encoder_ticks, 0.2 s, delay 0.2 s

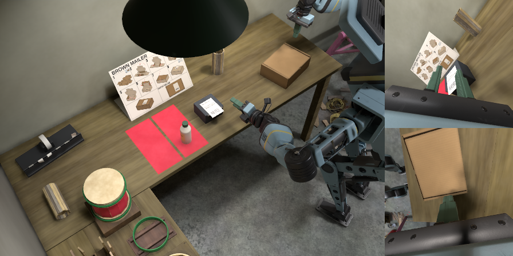R joints 115 27 -63 87 83 -105 -32, 581 -125 173, 0 14 -99, 100 -1 0, 0. L joints 129 85 -123 124 -38 -35 51, 569 381 133, 97 -17 -16, -21 -31 -93, 30. Torso joints 257. Base. Camera -76 1363 1531, 40 -44 -81, -76 -65 -3
3359,2350,1335,3038,2995,856,1682,0,3518,3014,648,3455,1613,1651,2625,30,257,0,0,2048

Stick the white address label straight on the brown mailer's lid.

3358,2350,1336,3040,2995,857,1682,0,3520,3069,679,3363,1388,1826,2671,30,257,0,0,2048
